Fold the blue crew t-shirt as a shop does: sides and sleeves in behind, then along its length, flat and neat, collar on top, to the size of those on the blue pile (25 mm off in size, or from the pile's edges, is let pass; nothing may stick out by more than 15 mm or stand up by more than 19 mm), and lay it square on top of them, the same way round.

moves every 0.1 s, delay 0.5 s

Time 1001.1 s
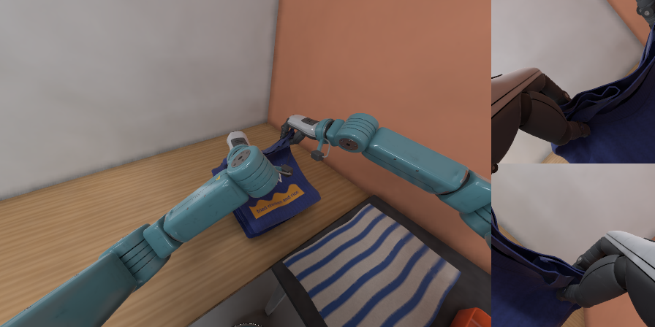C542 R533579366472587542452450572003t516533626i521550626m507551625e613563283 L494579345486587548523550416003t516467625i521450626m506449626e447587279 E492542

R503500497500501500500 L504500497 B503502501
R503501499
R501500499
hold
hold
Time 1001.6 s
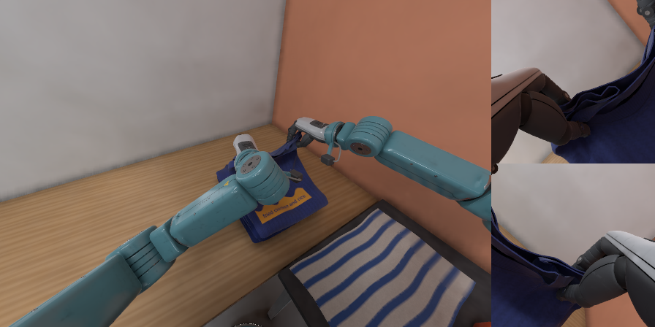C542 R537578363473587541452450572003t516533626i521550626m507551625e617561279 L497579342487587548523550416003t516467625i521450626m506449626e450587278 E492542

hold
hold
hold
hold
R499501502 L499501502499500500500
R498503504499500499500 L498503504e495496504
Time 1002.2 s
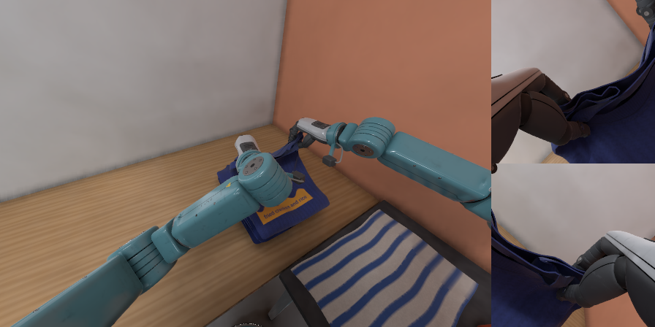C542 R538579363473587542453450573003t516533626i521550626m507551625e617561278 L498579342487587548523550416003t516467625i521450626m506449626e450587278 E492542

R498504505498500499500 L498504505498500499500e493494505
R497504505498500499500 L497504505498500499500e493495505
R497504505498500498500 L498504505498501499500e494496504
R497505506498500498500 L497505506498500499500e493495505
R497505506498500499500 L496505506497500499500e494495504
R497506506498500499500 L496506506497500499500e494495504
R497506507498500498500 L497506507497500499500e494495504
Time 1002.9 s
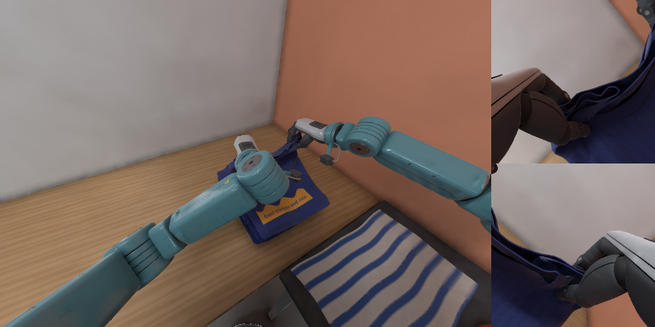C542 R537580364474588540453452574003t516533626i521550626m507551625e616562280 L497580343488588546523548415003t516467625i521450626m506449626e448585280 E492542

R496506508497500498500 L496506508497500499500e494495504
R495506508497500498500 L496506508497501499500e493495504
R496507508497500498500 L496506508497501499500e493494504
R496507508497500498500 L496507508496500499500e494494504
R496507508497501498500 L495508509496500499500e494495503
